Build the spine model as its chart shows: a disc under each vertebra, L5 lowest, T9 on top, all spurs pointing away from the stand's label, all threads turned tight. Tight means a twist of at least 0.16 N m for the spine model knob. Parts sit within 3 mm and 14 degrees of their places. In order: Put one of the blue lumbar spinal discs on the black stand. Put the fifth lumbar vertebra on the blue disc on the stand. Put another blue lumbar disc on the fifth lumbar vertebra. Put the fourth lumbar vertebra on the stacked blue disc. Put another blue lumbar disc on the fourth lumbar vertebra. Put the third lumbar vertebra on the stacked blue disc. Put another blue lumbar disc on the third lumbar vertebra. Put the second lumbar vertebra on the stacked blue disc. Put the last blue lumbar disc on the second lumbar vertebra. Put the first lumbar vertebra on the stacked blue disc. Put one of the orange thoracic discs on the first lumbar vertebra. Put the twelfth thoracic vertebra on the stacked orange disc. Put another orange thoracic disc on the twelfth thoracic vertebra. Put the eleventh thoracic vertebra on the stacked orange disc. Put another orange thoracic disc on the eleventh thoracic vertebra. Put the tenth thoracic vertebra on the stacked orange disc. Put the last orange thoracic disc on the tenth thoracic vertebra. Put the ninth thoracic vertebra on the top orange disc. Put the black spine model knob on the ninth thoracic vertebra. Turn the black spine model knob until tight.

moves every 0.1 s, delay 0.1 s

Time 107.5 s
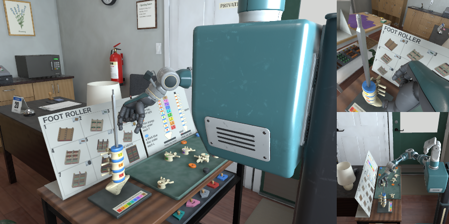C517 R463575449480590461410500544033t515514624i515580625m506544570r490541561l478540555e574534473

R532530548500505500500r500499503l501499504
R532532547500505500500m500500501r500500502
R532533547501505500500m500500501
R532533547501505500500r500501501
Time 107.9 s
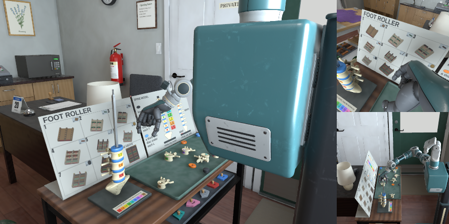C517 R476587469478590462413500550034t515513624i515580625m506544574r490539564l479539559e589531470

R532533547501505500500r500501501
R532533547500506500500e511497496
R532533547500506500500r500501501
R531532547501505500500
